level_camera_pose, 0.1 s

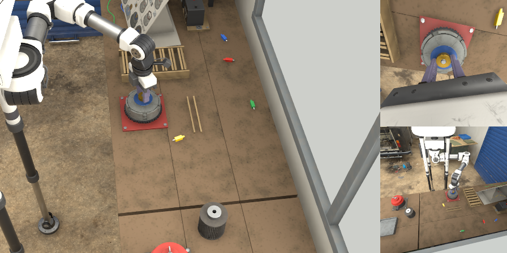R -77 1377 1249, 0 100 0, 53 0 -85, 33. Base. Camera 2274, 5 78 63, 100 -6 0
R481844562500600500553500415033 B500500500

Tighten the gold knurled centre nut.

R481845562500600500514500401021
